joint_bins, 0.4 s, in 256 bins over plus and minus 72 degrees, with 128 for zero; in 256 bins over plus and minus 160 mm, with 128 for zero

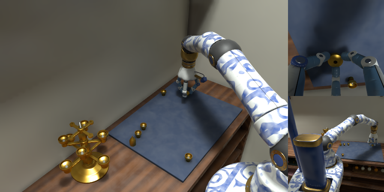R joints 30 69 -13 48 14 64 -93, 574 -372 57, 0 -1 -100, 62 79 0, 26, tips 0 -22 146, 18 10 146, -18 10 146. Torso joints 586. Base. Camera 58 525 802, 53 -60 -60, -77 -64 -3

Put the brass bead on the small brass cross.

111 105 128 158 126 121 139 21 128 128 128 128 128 128 128 128 128 127 128 128 128
